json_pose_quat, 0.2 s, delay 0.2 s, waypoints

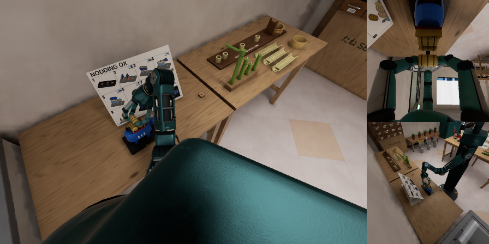R 417 -292 191, 31 63 -71, -64 69 33, 37, tips 0 -31 152, 26 15 152, -16 9 149. Base. Head -64 58. Camera 60 -62 747, 23 -47 -85, -90 -44 0
{"arm": {"position": [0.417, -0.292, 0.191], "rotation": [0.266, -0.282, 0.880, 0.275], "gripper": 0.037, "thumb": [0.000, -0.031, 0.152], "index": [0.026, 0.015, 0.152], "middle": [-0.016, 0.009, 0.149]}, "base": [0.000, 0.000, 0.000], "head": [-1.113, 1.013]}

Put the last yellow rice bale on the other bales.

{"arm": {"position": [0.417, -0.292, 0.185], "gripper": 0.023, "thumb": [0.000, -0.022, 0.149], "index": [0.016, 0.008, 0.149]}}
